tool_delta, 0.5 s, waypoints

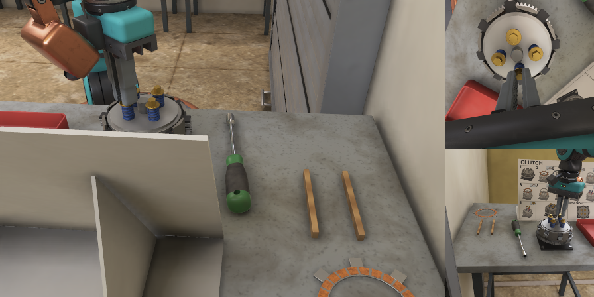R -134 276 485, 0 100 0, 72 0 -70, 9. Camera 391, 0 61 79, 100 0 0

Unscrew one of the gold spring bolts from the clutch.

R501500499500500354491
